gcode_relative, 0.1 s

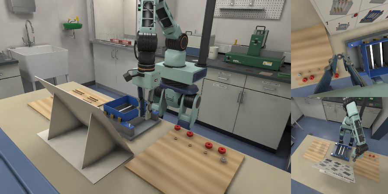R 552 188 143, 0 0 -100, -1 -100 0, 22. Base. Camera 1103 628 521, -72 -57 -40, -63 77 3

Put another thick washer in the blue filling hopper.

G91 G1 X7.7 Y-20.0 Z-3.5 A0.0 B0.0 C0.0 S0.0
